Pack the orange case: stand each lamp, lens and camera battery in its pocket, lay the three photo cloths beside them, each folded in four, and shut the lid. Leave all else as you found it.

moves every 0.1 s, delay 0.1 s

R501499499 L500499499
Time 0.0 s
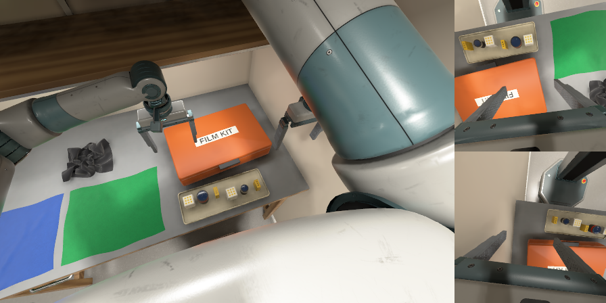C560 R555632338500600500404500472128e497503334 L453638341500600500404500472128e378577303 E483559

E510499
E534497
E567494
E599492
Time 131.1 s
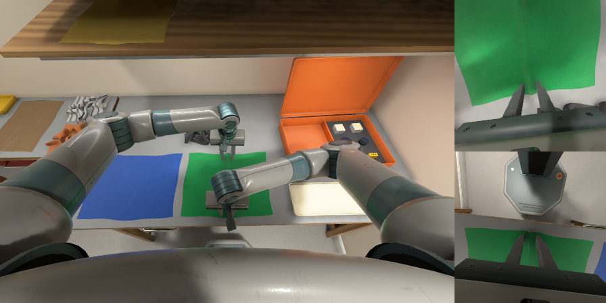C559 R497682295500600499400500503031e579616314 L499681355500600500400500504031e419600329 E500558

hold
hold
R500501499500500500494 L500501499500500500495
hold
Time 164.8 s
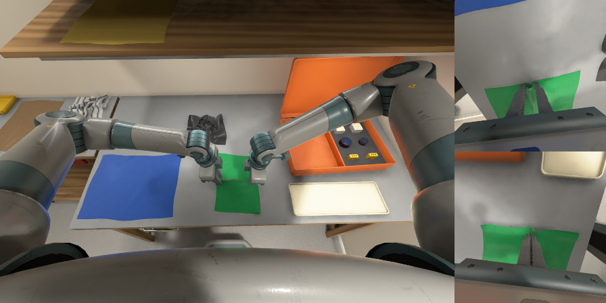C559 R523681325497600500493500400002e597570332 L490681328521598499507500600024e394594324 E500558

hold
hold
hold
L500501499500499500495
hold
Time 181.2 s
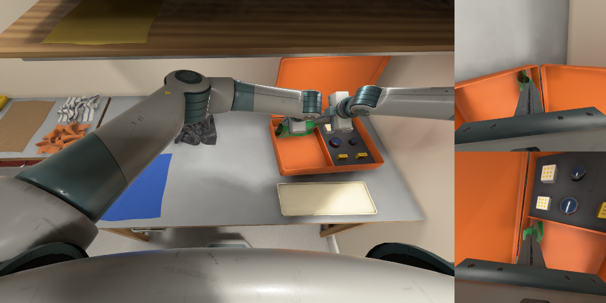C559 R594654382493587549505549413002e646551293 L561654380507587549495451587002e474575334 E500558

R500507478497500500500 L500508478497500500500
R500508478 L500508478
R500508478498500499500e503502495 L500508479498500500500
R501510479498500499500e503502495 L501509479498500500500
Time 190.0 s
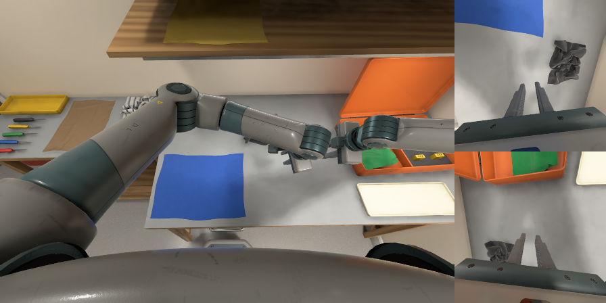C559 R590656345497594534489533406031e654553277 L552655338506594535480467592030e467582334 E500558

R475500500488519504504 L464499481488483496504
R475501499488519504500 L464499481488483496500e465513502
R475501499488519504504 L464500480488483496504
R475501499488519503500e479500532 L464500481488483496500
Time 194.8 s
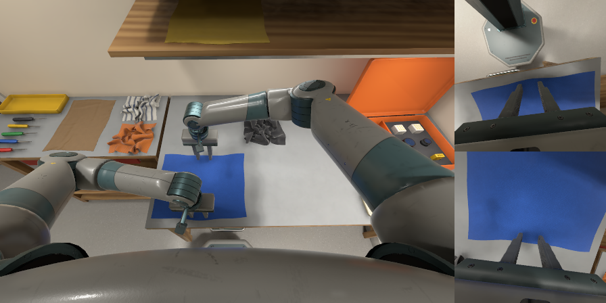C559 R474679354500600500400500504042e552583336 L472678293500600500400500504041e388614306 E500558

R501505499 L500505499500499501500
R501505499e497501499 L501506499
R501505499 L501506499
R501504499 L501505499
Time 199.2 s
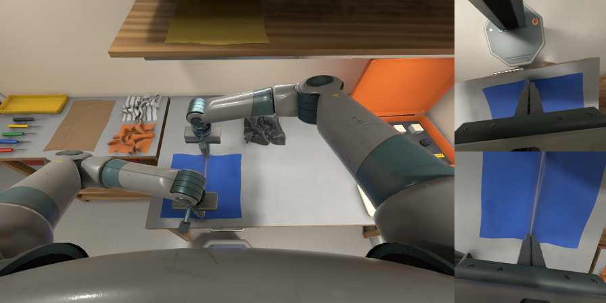C559 R477674354500600500400500504002e556580337 L475674293500600500400500504002e392614308 E500558

R518472499503500500500e519479506 L518472499e525487526
R521470499503500500500 L520471499e529477534
R522469499504500500500 L522470499e532467540
R522469499504500499500 L522470498e533463540
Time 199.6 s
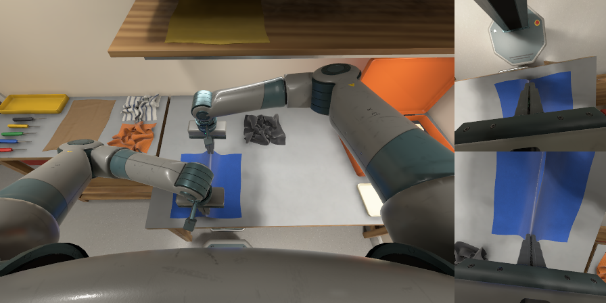C559 R482665354500600504400500504002e563573339 L480665293500600500400500504002e401610316 E500558

R521470498504500499500 L522469498e533461537
R521469499503500500500 L521469498e533457535
R522469499503500500500 L521469499e533460529
R522469499504500500500 L521470499e531466523
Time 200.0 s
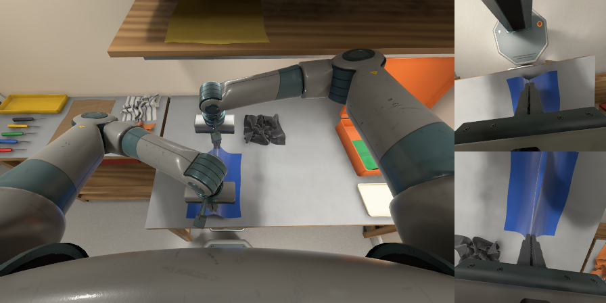C559 R490654353500600508400500504002e571566340 L487654292500600500400500504002e413597329 E500558

R521470498504500499500 L522470499e530468520
R522471499504500499500 L522471498e531464519
R523473499503500499500 L524473498e531468516
R527478499503500500500 L527478499e531477511
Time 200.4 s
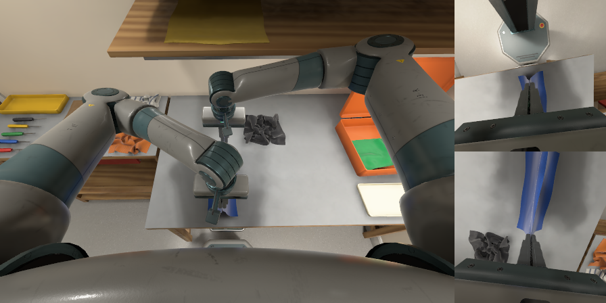C559 R496645353500599512400500504002e579558340 L494646292500600500400500504002e424585337 E500558

R529483498 L530484499
R532489499 L533489499
R534493499 L534493498
R536495499 L535495499
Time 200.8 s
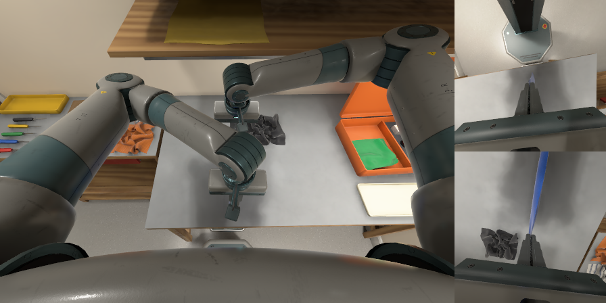C559 R505638353500599516400500503002e589554337 L503639292499600500400499504002e436579340 E500558

R536496499 L536496499
R536496498 L536497499
R535496498 L536497499
R536496498e533494484 L535497499
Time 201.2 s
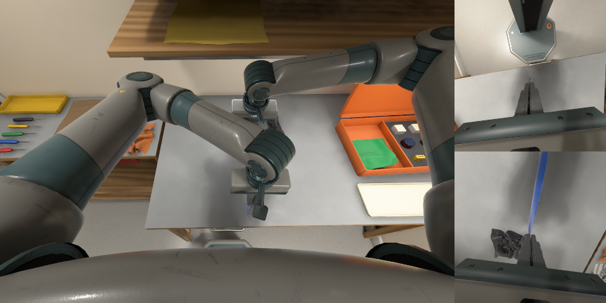C559 R519637353500599516400500503002e601553332 L517637292499600499400499504002e449579339 E500558

R535496499e530494484 L535496499
R533496499e531494483 L533496498
R530497498e527497484 L530497498
R523497498e521498487 L523497499
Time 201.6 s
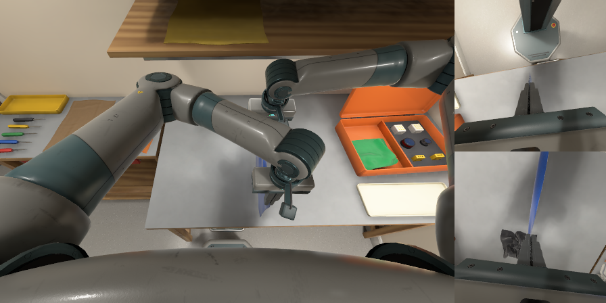C559 R531636353500599516400500503002e612551327 L529636291499600499400499504002e460578338 E500558

R515498498e514500491 L515498499
R508498499e505498496 L507498499
Re503499498 L502499499
hold
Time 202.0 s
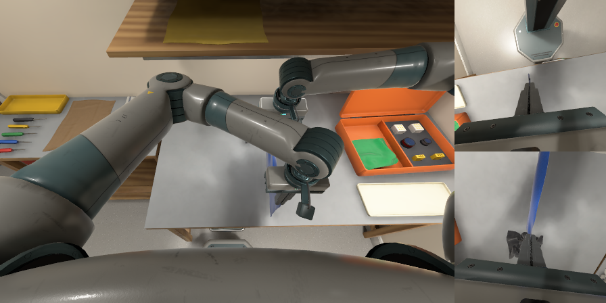C559 R538635352500599515400500503002e618550323 L535635291499600500400499504002e465577336 E500558

hold
hold
R499499499
hold
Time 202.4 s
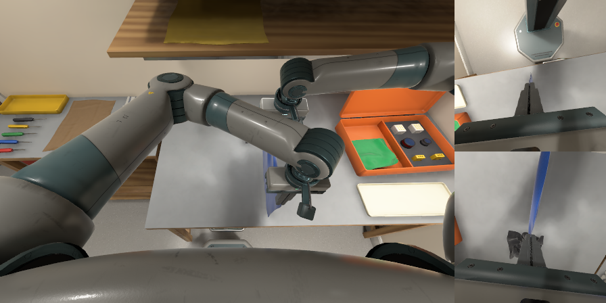C559 R538635352500599515400500503002e618550323 L536636291500600500400500504002e465577336 E500558

R497499499 L498499499
R496499499 L497499499
hold
hold
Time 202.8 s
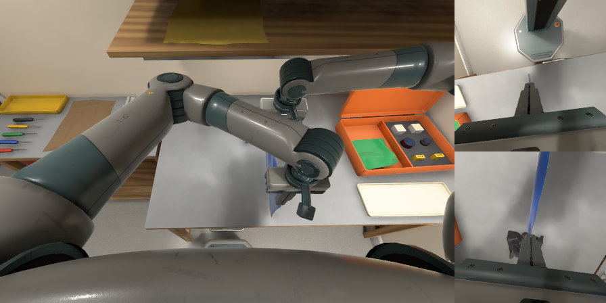C559 R538635352500599515400500503002e618550323 L536636291500600500400500504002e465577336 E500558

hold
hold
hold
hold
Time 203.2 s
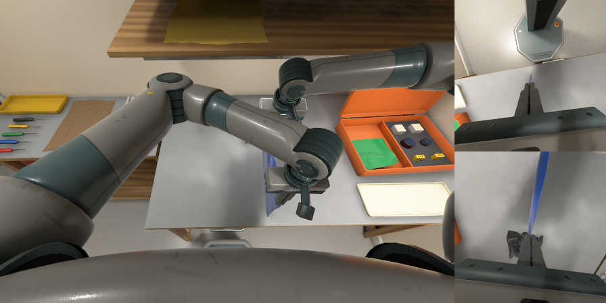C559 R538635352500599515400500503002e618550323 L536636291500600500400500504002e465577336 E500558

hold
hold
R498500499 L498500498
R496502499 L496502498
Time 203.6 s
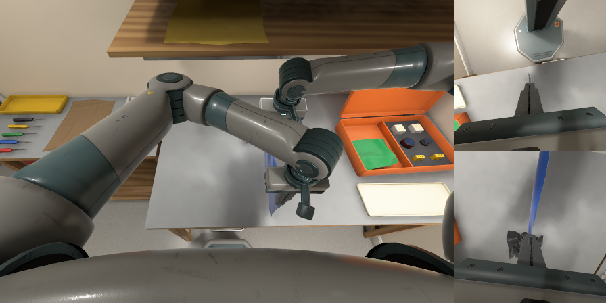C559 R538635352500599515400500503002e618550323 L536636291500600500400500504002e465577336 E500558

R493504499 L492504499
R489506499 L489507499
R486508499 L486509499
R485510499 L485510499
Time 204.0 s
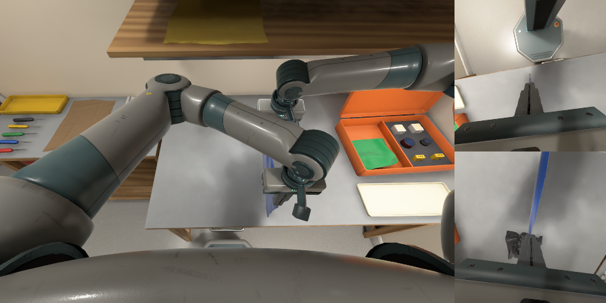C559 R536637352500599515400500503002e616551324 L534637291500600500400500504002e463578337 E500558

R484511499 L484510499
R484511499 L484511499
R484511499 L484511499
R483512499500500499500 L483512498500500499500
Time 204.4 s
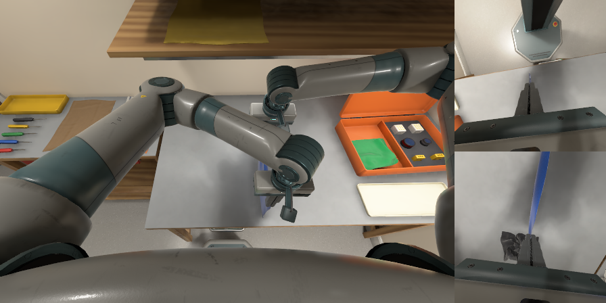C559 R531641352501599515400500503002e611554327 L529641291500600500400500504002e458581337 E500558

R482513499500500497500 L482513499500500497500
R482514499499501495500 L482514499500500495500
R481515499499501493500 L481515499500500494500
R481516499498500492500 L481516499500500493500
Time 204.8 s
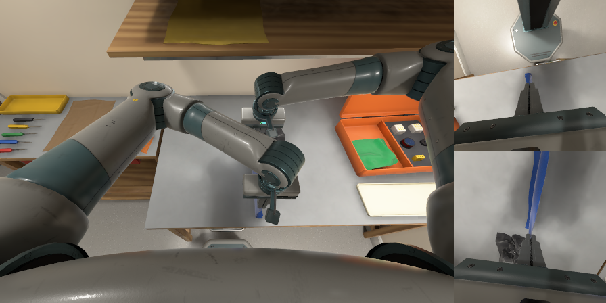C559 R525645353503599515400503504002e604557331 L523646291503600500400503504002e450584337 E500558

R481516499498500492500e459506515 L481517499500500492500
R481516499498501492500 L481517498500500491500
R481515499498501492500 L481516498500500491500
R481516499498500491500 L481516499500500491500
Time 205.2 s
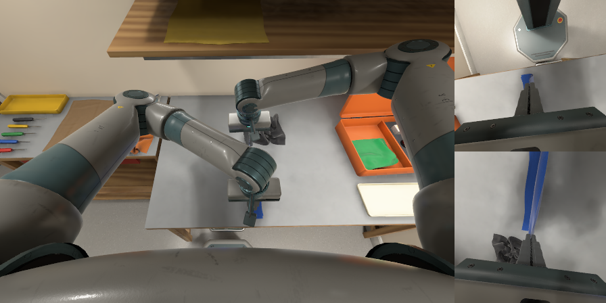C559 R519651353513598512401512504002e591560336 L517651291512599499401512504002e438590336 E500558

R481516499498500491500 L481516499500500491500e452512489
R481516499498500491500 L481517499500500491500e451511487
R482516499498501491500 L481516499500500491500e450511484
R482516499498500491500 L482516499500500491500e450511482
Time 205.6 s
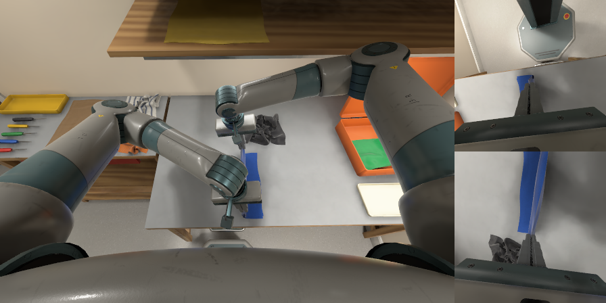C559 R513657353523597508403523504002e577563339 L511657292522598499403522504002e422595332 E500558

R482516499498500491500 L482516498500500491500e450510480
R481516499498500491500 L482516499500500491500e450509478
R482515499499501491500 L482516499500500491500e450507476
R482514499499501492500 L482515499500500491500e451505475
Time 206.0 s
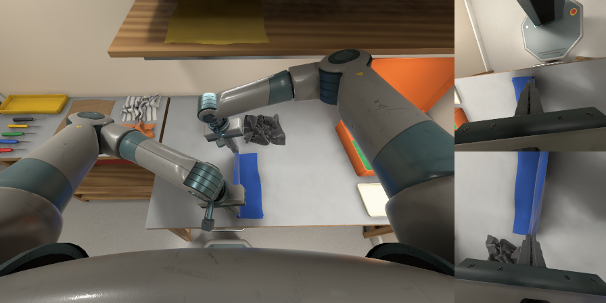C559 R507663353534594505406533504002e562568340 L505663292532595499405532503002e406599326 E500558

R483513499499501492500 L483513499500499491500e454503474
R484512499499500492500 L483512499500499491500e456501474
R485511500499500492500 L484512499500500491500e459499474
R485511499499500492500 L485511499501500491500e461498475
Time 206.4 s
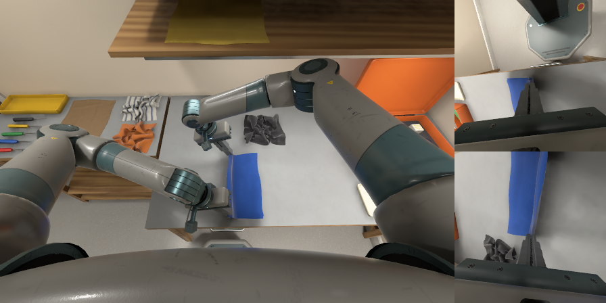C559 R501668353543590503410543504002e549573339 L499668292542591499409542503002e390601318 E500558

R485511499499501492500 L485511499500500492500e464496475
R485510499499501492500 L485510499500500492500e466496475
R485510499499501492500 L485510499500500492500e468494475
R485510500499500493500 L485511499500500492500
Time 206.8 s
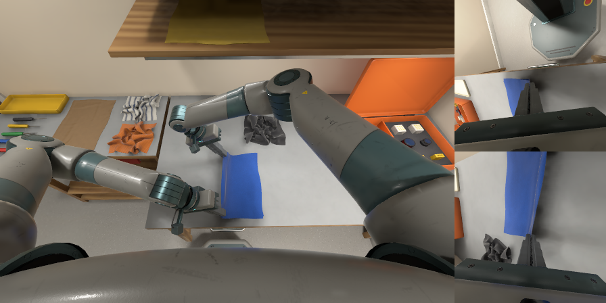C559 R495672353552586500415552504002e535577336 L493672292551586499414551503002e377600309 E500558

R486509500500500493500 L486510499500500492500
R488509499500500494500 L488509499500500493500
R491506499500500495500 L491506499500500495500
R494504499500500496500 L494504499500500497500
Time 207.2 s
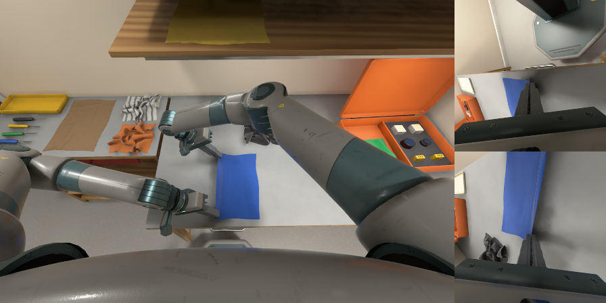C559 R490676354559581499419559503002e523582331 L488676292559581498419559503002e368598301 E500558

L497502499500500498500
hold
hold
hold
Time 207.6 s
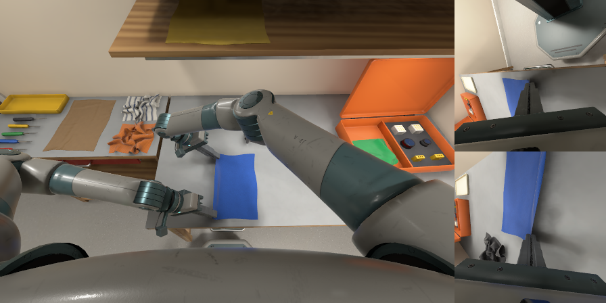C559 R489677354562579498421562503002e518584328 L486678292561579498421561503002e365598299 E500558

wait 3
R503499499 L502499499
hold
hold
L502499499
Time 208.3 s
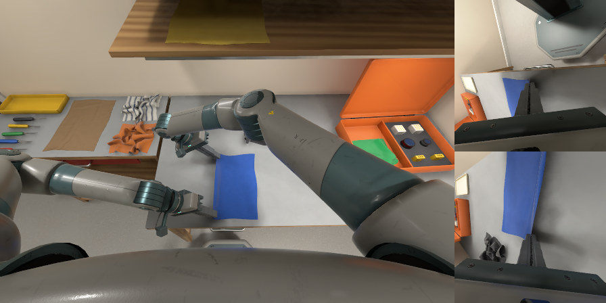C559 R489678354562579498421562503002e518584328 L487678292561579498421561503002e365598299 E500558

hold
hold
R501499499500500500514 L501499499500500500514
hold
hold
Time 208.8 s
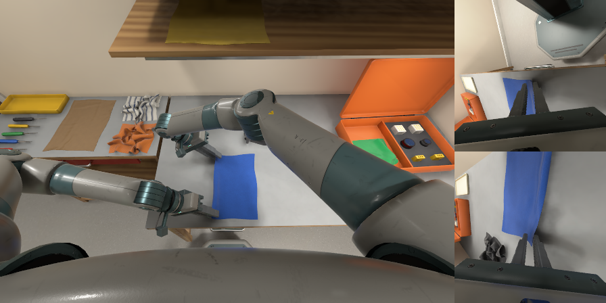C559 R489677354562579498421562503016e518584328 L487677292561579498421561503016e365598299 E500558

hold
R499497499 L499498499
R497495499 L497496499
R494491499 L494492499
R492489499 L491489499
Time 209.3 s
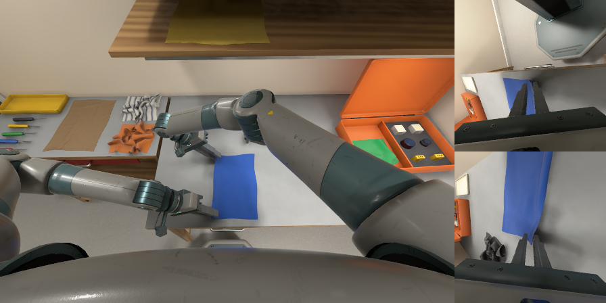C559 R488677354562579498421562503016e517584328 L486677292562579498421562503016e365597299 E500558

R490486499500499501500 L488487499501500501500
R491485499500498502503 L488486499501501502503
R497485499499496504500 L490487500501504504500
R506487499498494506503 L492488501502507506503
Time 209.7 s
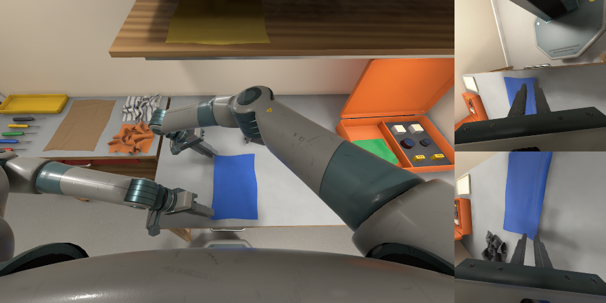C559 R485672354561579499421561502019e516582328 L482673293560580499420560504019e362593298 E500558

R518490498498490510500 L496490501503510509500e512480528
R527491497497487512504 L498492502504512512504e521481536
R532491497497485514500e567478524 L500493503505514514500
R534491496496485515504 L500494503505515515504
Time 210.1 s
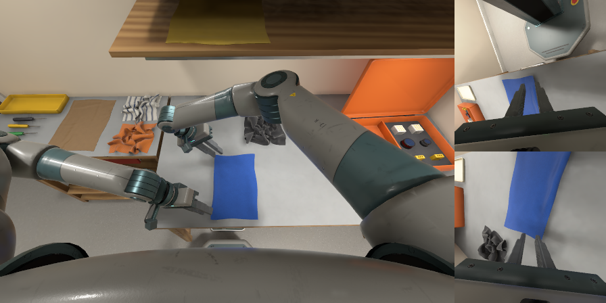C559 R491669353551586505415551490026e530576335 L480669293551586495416551516026e365587305 E500558

R534491495496485515500 L500494503505515515500
R534491495496484515504 L499494503505515515504
R534490495496484515500 L499493504505515515500
R534490495496484515504 L499493504505515515504
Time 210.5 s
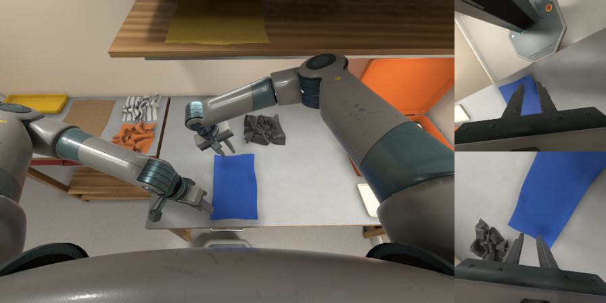C559 R502666352533594510411535472034e554570340 L479667295535593494413535534034e376582318 E500558

R534491494496484515500 L499493504506516515500
R534491494496484516504e573488490 L500493505506516515504
R534491493496484516500 L500493505505516515500e551477532
R533491493496483515500 L500493506505516515500
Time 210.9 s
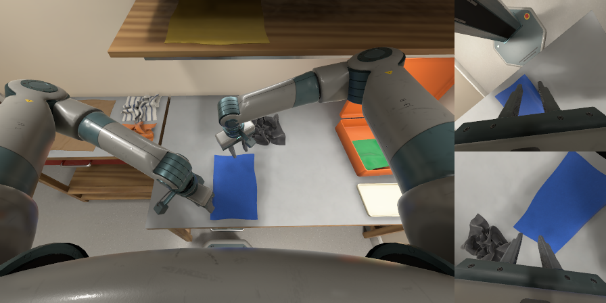C559 R512664351516598510412519456042e579565338 L479666296520598495416519550042e390576330 E500558

R529493491497483513500 L500494508505516513500
R523495489498482511500 L501496511504517510500
R515500484499481508500 L502500514503519506500
R509504480499479506503 L503503517502521503503
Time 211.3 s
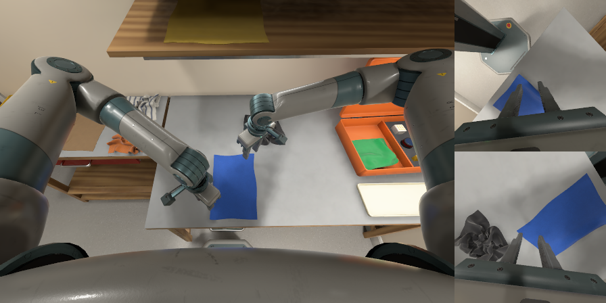C559 R522661347496600508424502436042e601562332 L479663300502600499427502568042e406569338 E500558

R504508477500478504500 L504506520501521501500
R503509477501478503500 L505507520501522500500
R502509476501478503500e508501495 L505507521501522499500
R502509476501478503500e508501495 L506507522501522499500
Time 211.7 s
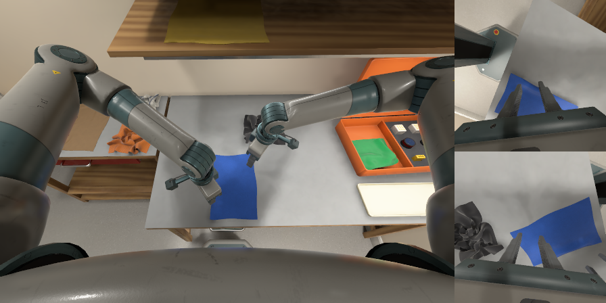C559 R524664340489599507443499418045e609564327 L481666307501600500447500585045e411564340 E500558

R502509475501478503500 L505507522501522499500
R502509475501478503500 L505507521501522499500
R502509475501478503500 L505507521500522499500
R501509475502478503500 L505507521500522499500e503493502
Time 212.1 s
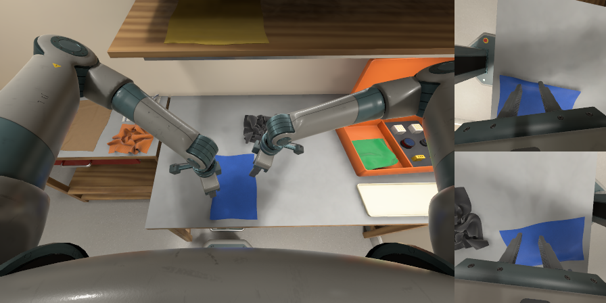C559 R525667333484599505463499407045e612565325 L482668314502600500468500595045e413560341 E500558

R501509477502479503500 L505506520501521499500e500500500
R501508479501481502500 L505505518501519499500e499502500
R501505484501486502500 L504504513501514499500
R501503488500490501500 L502503509500510500500
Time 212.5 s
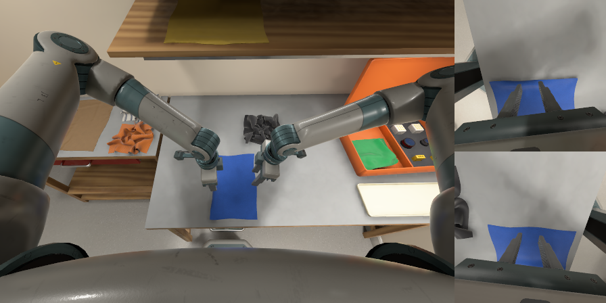C559 R525670324480598502491500400045e614566324 L484671322503600500496500600045e414558342 E500558

L501501505
hold
hold
R499500499
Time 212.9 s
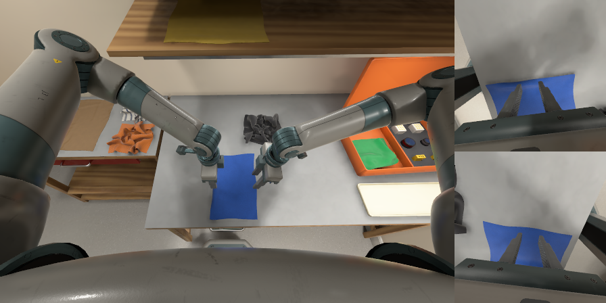C559 R525671322479598500497500400045e614566323 L485671324503600499502501600045e414557342 E500558

L499499498501500499500
hold
hold
L500499499500500500500
hold
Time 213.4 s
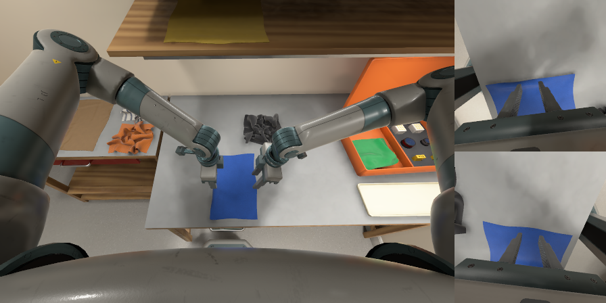C559 R525671322479598500497500400045e614566323 L485671323503600500502500600045e414558342 E500558

hold
R498499499
hold
hold
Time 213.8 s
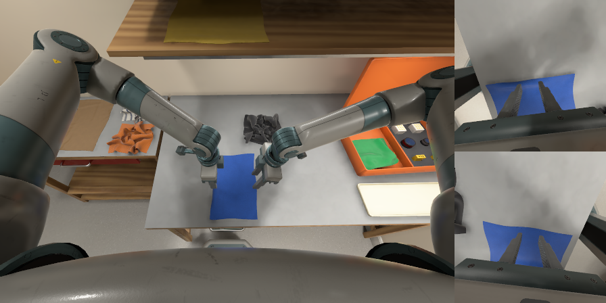C559 R525671322479598500497500400045e614566324 L485671323503600500502500600045e414558342 E500558

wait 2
R500501499501499501500 L499502499
R499504499501499502497 L499504499500500500497
R499508499500499503500 L499509499500499499500
R499511500500498505500 L500512498
